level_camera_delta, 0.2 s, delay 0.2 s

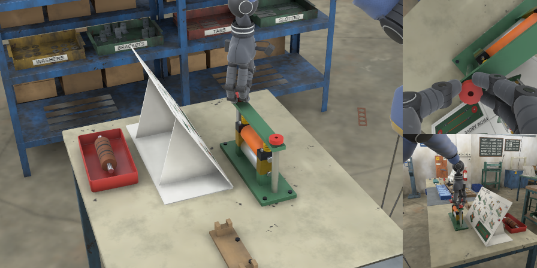R 87 848 1535, 0 100 0, -39 0 -92, 19, tips 0 -23 176, 15 12 176, -15 25 178. Base. Camera 1034, -2 54 84, 100 3 0

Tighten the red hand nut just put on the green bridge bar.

R493501501500502500505t500496500i500503501m500503500 B500500500
